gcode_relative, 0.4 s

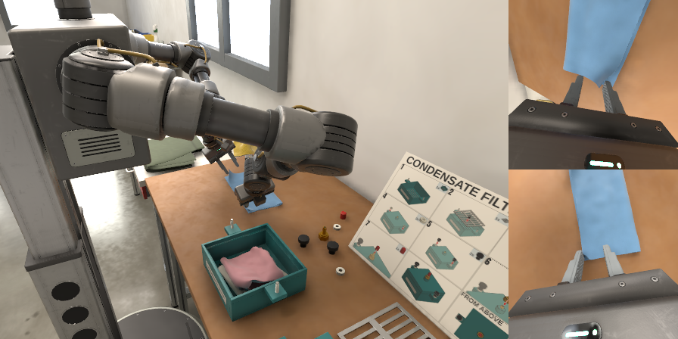R 430 -23 862, 18 56 -81, 98 -2 20, 36. L 446 215 864, 46 -2 -89, -89 1 -46, 37. Base. Camera 81 -813 1454, 36 80 -48, 91 -41 0

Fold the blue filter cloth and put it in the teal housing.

T1 G91 G1 X24.5 Y34.6 Z13.1 A-2.6 B5.8 C-0.2 S27.5
T2 G91 G1 X21.0 Y1.1 Z12.4 A-6.7 B8.4 C-2.8 S27.9
